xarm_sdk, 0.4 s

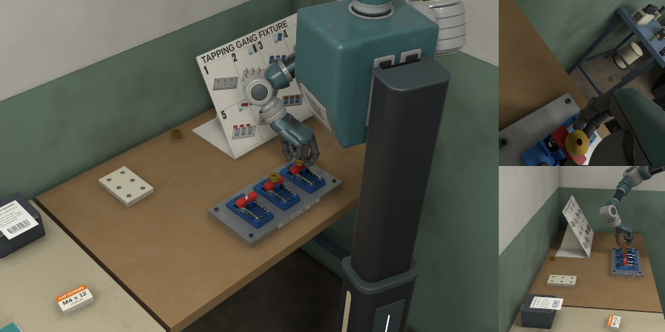R 340 -25 83, -3 -2 -100, -71 -70 4, 35, tips 15 21 124, 24 72 125, 7 71 125, -10 40 66, -22 39 60. Base. Camera -883 628 1159, 72 -30 -62, -39 -92 0
arm.set_servo_cartesian([339.7, -24.8, 82.8, 178.0, 0.6, -45.5])
arm.set_gripper_position(310)
arm.move_thumb(15.1, 21.3, 123.8)
arm.move_index(24.0, 71.5, 125.1)
arm.move_middle(6.6, 71.0, 125.2)
arm.move_ring(-9.8, 40.1, 66.1)
arm.move_little(-21.6, 38.9, 59.7)
base.move(0.0, 0.0, 0.0)

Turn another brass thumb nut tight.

arm.set_servo_cartesian([338.3, -24.4, 82.3, 177.8, -0.2, -20.5])
arm.set_gripper_position(241)
arm.move_thumb(15.2, 27.1, 124.8)
arm.move_index(24.0, 70.1, 125.2)
arm.move_middle(6.6, 69.4, 125.5)
arm.move_ring(-9.8, 40.1, 65.7)
arm.move_little(-21.5, 38.8, 59.7)
base.move(0.1, 0.0, 0.0)
